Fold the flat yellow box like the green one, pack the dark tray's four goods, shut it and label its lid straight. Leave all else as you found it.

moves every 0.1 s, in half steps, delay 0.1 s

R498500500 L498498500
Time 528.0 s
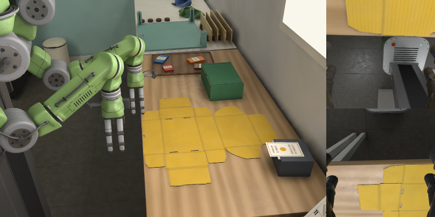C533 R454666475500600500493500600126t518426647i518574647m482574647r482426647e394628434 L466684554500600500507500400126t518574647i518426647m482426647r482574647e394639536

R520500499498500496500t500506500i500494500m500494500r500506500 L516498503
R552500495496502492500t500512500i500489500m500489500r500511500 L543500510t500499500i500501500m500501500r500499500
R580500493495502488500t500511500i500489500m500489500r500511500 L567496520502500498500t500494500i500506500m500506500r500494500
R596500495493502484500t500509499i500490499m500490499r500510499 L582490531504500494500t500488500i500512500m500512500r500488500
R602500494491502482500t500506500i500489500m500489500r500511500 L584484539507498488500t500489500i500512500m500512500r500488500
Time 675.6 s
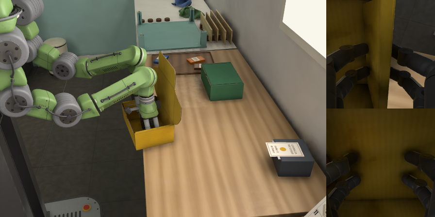C533 R479704530503600502472499596061t518463646i518539646m482539646r482462646e409653496 L468699565501600499472501596021t518515644i518478645m482479645r482514644e392649576

Li500511497m500515496r500490496
Lt500495498i500512496m500516495r500488495
Lt500495498i500513496m500518494r500487495
Lt500494497i500514495m500519493r500486494
Rt500493501 Lt500493497i500515495m500520493r500485494
Lt500492497i500517494m500521492r500484493
Ri500511502 Li500518494m500523492r500483493
Lt500491496i500519493m500524491r500482492
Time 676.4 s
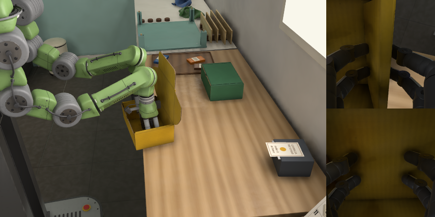C533 R479704530503600502472499596061t518462646i518539647m482539646r482462646e409653496 L468699565501600499472501596019t518514643i518478644m482479645r482514644e392649576

Lt500490496i500520493m500525491r500481491
Lt500489495i500521492m500525490r500480490
Li500522491m500526489r500478489
Lt500488494m500526489r500478489
Lt500488494r500477488
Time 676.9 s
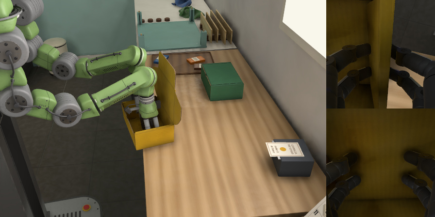C533 R479704530503600502472499596061t518462647i518539647m482539646r482462646e409653496 L467700565501600499472501596013t518512643i518483644m482483644r482512643e392649576

Lt500490495i500513495m500518492
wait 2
Ri500512501
hold
Rt500495500
Ri500513501 L502498498r500480489
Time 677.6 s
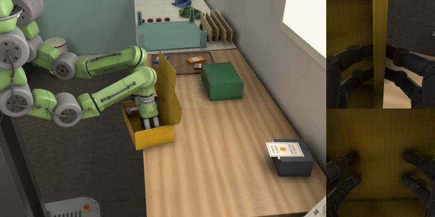C533 R479704530502600501472499596061t519461646i518538646m482539646r482462646e409653496 L467700566500600500472500596004t518509642i518488642m482489642r482509642e392649576

hold
L502496498i500511495r500481489
Rr500499501 L502494498t500496498i500505498m500508497r500490496
Rt499496502i500513502 Lt500500499i500501500m500501500r500499500
L502492498t500501500i500499500m500499500r500501500
L502490498t500499499i500500499m500500499r500499499
Rr500499500 L502492500t500499500r500499499
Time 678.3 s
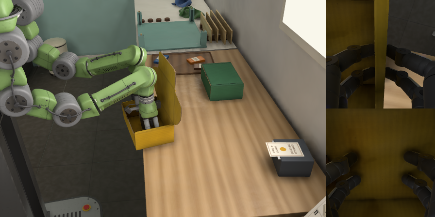C533 R479704530503600501472500596061t518462647i518539646m482539646r482462647e409653496 L467699566500600500472500596008t518511642i518487643m482487643r482511643e392649576

L502494500
L502484500t500506501i500493501m500493501r500506500
L502470500t500512502i500489503m500489503r500511502
Rt500495500 L500448504t500512502i500489503r500513502
L499426510t500512503i500489503m500489503r500513503
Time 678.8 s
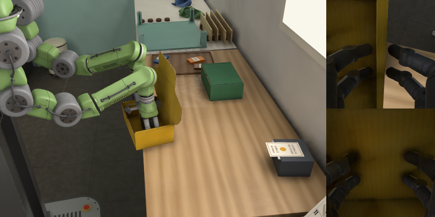C533 R479704530503600501472500596061t518462647i518539646m482539646r482461647e409653496 L467693566500600500472500596024t518519644i518480644m482480644r482518644e393647576

L493434524t500508502r500509502
L488468541i500495501m500494501
Re490512497 L490500539t500503501i500497501r500503501e487490511
L497514520m500498500
Rr500501500 L500518504t500501500r500501500
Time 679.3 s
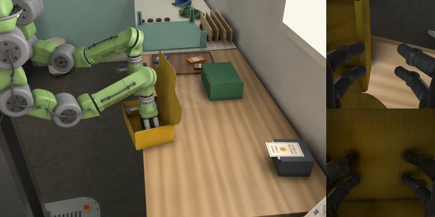C533 R479704530503600502472499596061t518462646i518539646m482539646r482461647e409653496 L465683573500600499472501596043t518530647i518470646m482471646r482529647e391641578

L502518500
L500518500
Li500498501m500498501
Ri500512502 Lm500497501
Lm500496501
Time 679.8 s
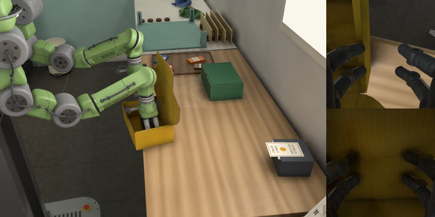C533 R479704530503600502472499596061t518462646i518539646m482539646r482461647e409654496 L465684573501600499472502596043t518530646i518471645m482472646r482530646e391641579

Rt500496501 Li500497502
Li500497502m500496502
Li500496502
Lm500495502e502516498
Re490506497 Li500496502e506530498
Re490500497 Lm500495502e508536498
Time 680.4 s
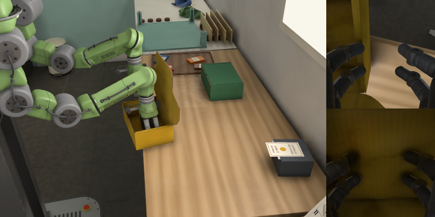C533 R479704530503600502472499596061t518462646i518539647m482539646r482462647e409654496 L465684573501600498472502596044t518530646i518470646m482471646r482530646e391642579

Li500496502
hold
Li500496502
Lm500495501
hold
Li500496502m500494501
hold
Lt500501500i500495502r500501500
L495502510502500500500t500506500i500488502m500487501r500507500
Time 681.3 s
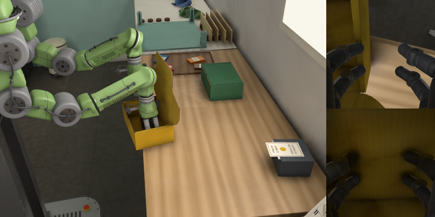C533 R479704530503600502472499596061t518462647i518539647m482539646r482462647e409653496 L465684573501600498472502596044t518530646i518470646m482470646r482530646e392646579

L486476529498500496500t500512500i500481501m500479500r500512500
Re490512497 L493466546485502489500t500511500i500480500m500481499r500512500e469478522
L508476564471504480500t500507500i500493499m500495499
L520492573462504472500t500503500i500502499m500503500
L526498575460504470500m500506500
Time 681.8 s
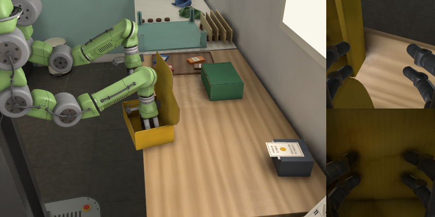C533 R479704530503600502472499596061t518462647i518539647m482539646r482462647e409653496 L465679584512598483475520595075t518543646i518451647m482451647r482543647e387643583

L538496574462504472500i500504499
L556496575466504474500i500502500
L576496562477502479500
Ri500511502 L592496539489500489500
L580496495
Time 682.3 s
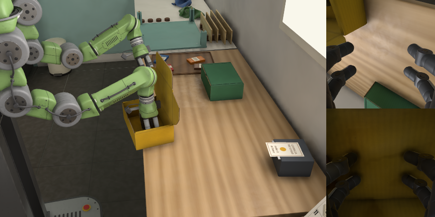C533 R479704530503600502472499596061t518462647i518538647m482539646r482462647e409653496 L483677602532583454486552584071t518543646i518456647m482456647r482543646e397645597

L545496447500496500500
L494500430500490500500
Ri500512501 L451498447500482500500
Rt500497500i500512501r500499500 L431500458500472504500
Ri500512501r500499500 L433502456498462506500
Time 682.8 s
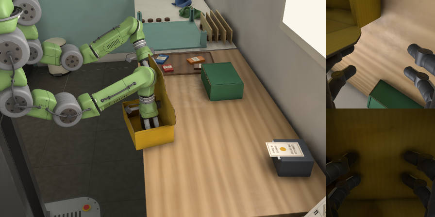C533 R479704530502600502472499596061t519462647i518538647m482539646r482462647e409653496 L482677591536583457478552582070t518543646i518457647m482456647r482543646e393647592

L447504447496456504500
L461502440496452504500i500497499
Rt500498501i500513502 L476500435494452506500i500496499
L492500430494452504500i500495499
L506504434494452504500i500494500
